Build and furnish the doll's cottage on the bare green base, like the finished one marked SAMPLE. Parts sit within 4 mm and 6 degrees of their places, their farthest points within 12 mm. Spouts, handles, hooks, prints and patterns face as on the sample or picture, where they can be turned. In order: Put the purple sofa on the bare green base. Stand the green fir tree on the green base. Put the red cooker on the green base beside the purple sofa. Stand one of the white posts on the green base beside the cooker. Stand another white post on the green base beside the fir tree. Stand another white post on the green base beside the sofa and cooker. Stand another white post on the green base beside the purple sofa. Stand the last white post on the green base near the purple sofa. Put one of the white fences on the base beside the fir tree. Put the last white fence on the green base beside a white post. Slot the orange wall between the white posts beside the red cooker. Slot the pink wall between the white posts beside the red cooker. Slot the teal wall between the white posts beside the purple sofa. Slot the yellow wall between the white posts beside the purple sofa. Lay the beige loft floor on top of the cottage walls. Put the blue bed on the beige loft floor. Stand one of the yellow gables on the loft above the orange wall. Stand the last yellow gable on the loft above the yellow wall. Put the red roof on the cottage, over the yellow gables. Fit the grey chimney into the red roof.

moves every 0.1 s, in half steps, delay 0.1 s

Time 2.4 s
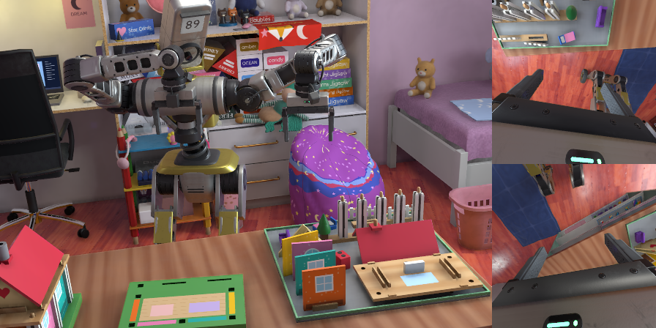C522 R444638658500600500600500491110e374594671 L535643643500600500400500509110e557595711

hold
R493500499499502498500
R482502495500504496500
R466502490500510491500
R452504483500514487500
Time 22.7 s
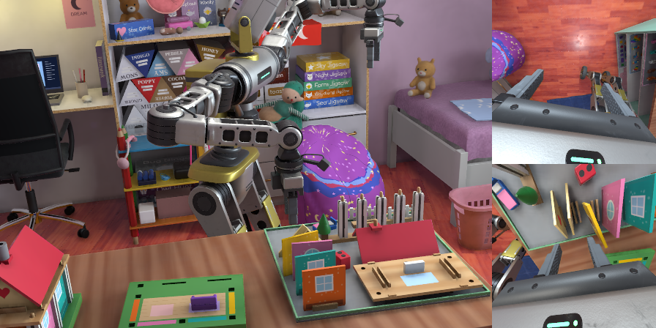C522 R524674590500600500514500401050e456610579 L602622775500600500465500406110e542573814

R570498575500498500500e593516486
R561504566500498500500e585508492
R553514554e572512498
R535524536502498499500
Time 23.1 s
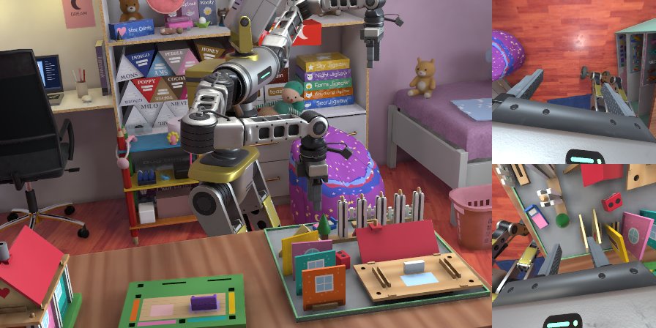C522 R537674604500600500515500401050e470612578 L602622775500600500465500406110e542573814

R519528520
R506522508
R501512502
hold
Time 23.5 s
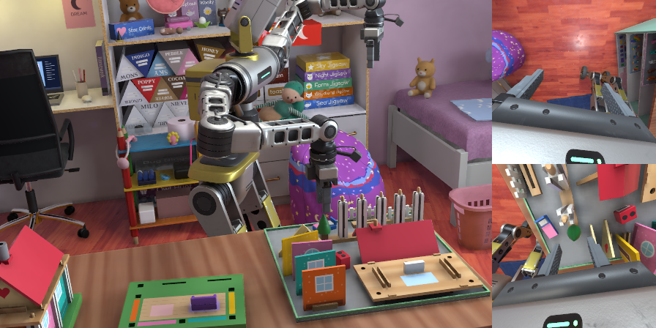C522 R542679609500600501516501401050e478615578 L602622775500600500465500406110e542573814

R500502500
hold
hold
R500508500497498499500
R498516501
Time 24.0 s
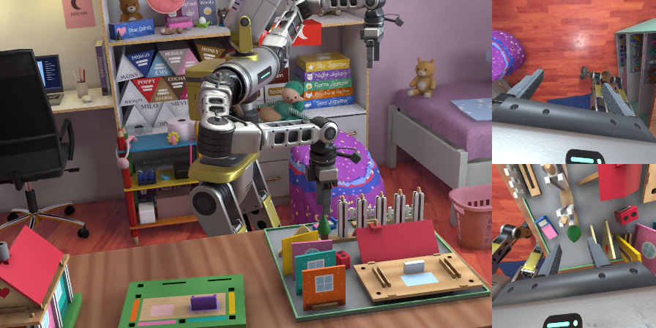C522 R542680609500600500516500401050e478616578 L602622775500600500465500406110e542573814

R498528501
R500540500
R500548500
R499550498
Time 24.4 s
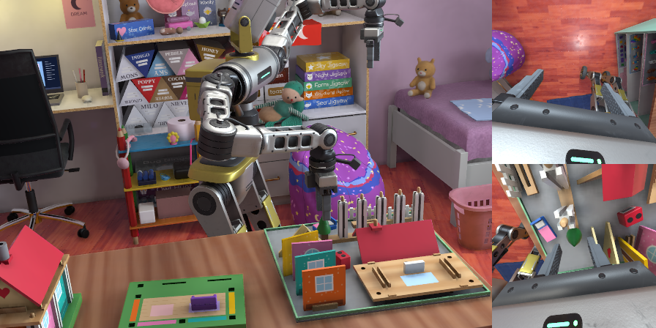C522 R542687610500600500517499401050e479618578 L602622775500600500465500406110e542573814

R499546498
R500540500
R500530500
R500520500
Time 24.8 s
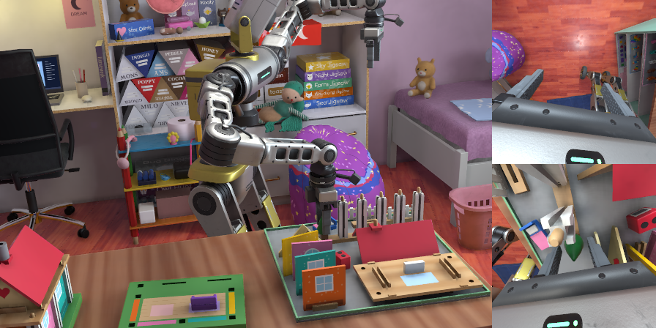C522 R542697609500600500517499401050e480621579 L602622775500600500465500406110e542573814

R502510499
hold
R500500500
R498500501500500500460
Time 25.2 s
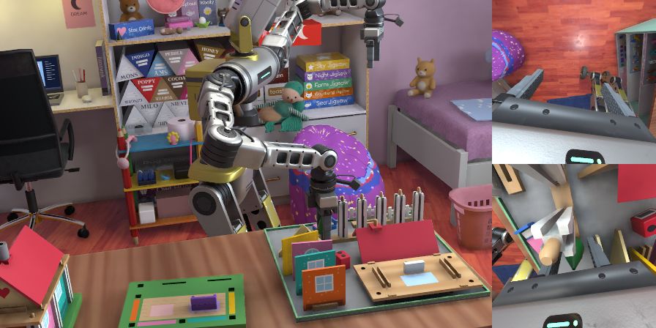C522 R542699609500600499517499401050e480622579 L602622775500600500465500406110e542573814

R500500500500500500460
R500500500500500500460
R500498500500500500490
R500498500500500500490
R500500500500500500490
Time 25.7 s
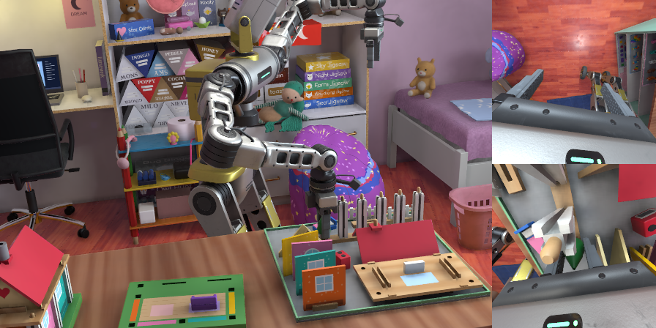C522 R542698609500600500517499401035e480622579 L602622775500600500465500406110e542573814

hold
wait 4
R500482500
R500464500
R491448495
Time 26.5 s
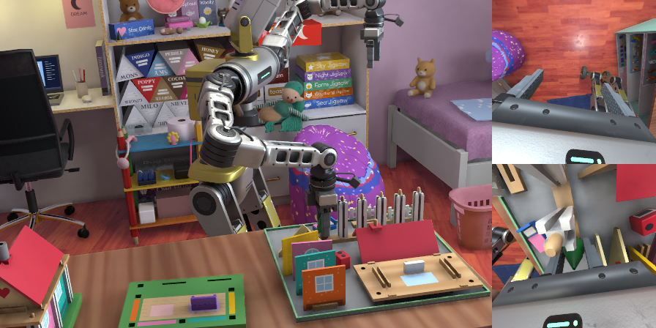C522 R542696609500600499517499401035e480621579 L602622775500600500465500406110e542573814

R477438489
R455436480500502500500
R432444471
R415462462500502500500
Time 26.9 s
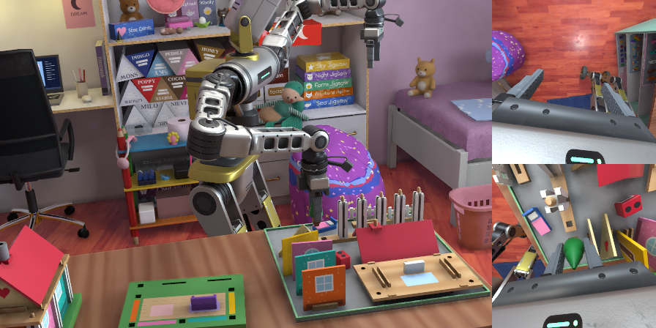C522 R533682605501600499516499401035e467614578 L602622775500600500465500406110e542573814

R406482457501502502500
R401496457501504502500
R400502455
R400506455500502500500e395468549
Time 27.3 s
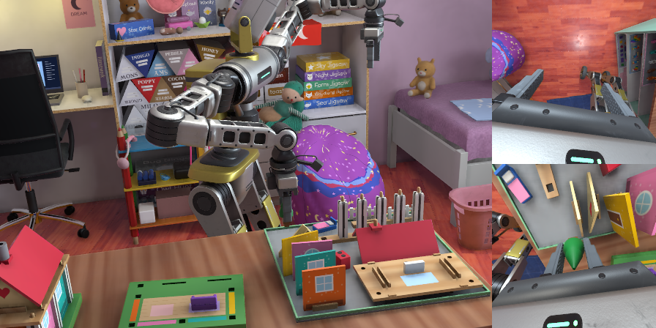C522 R511679596501600500514499401035e442606584 L602622775500600500465500406110e542573814

R400506455500502500500
R400506455500502500500
R399506453501504502500
R401506452e435474563
